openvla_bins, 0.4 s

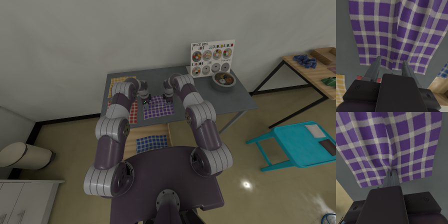R 5 -73 955, 0 52 85, -17 -84 51, 2. L -174 -58 930, 0 52 85, 17 84 -52, 58. Base. Head -10 58. Camera 1586, 0 -53 -85

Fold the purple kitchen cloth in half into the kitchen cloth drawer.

128 128 128 128 128 128 0 128 128 127 128 128 128 157 128 128 128 128 128
